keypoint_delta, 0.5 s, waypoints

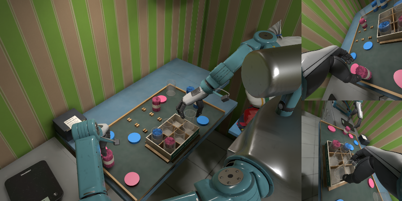R 156 680 714, -1 100 0, -100 0 -4, 45, tips 15 16 124, 22 77 125, 4 77 125. L -187 693 561, 1 100 0, 3 0 -100, 52, tips 15 -13 125, 21 -80 125, 4 -81 125. Base. Camera 824, -1 64 77, 100 2 0

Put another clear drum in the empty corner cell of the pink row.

R501549499485500499515500501t501511498i500493499m500496498 L501538501500500496498499505t500500500i500500500m500500500 B500500500
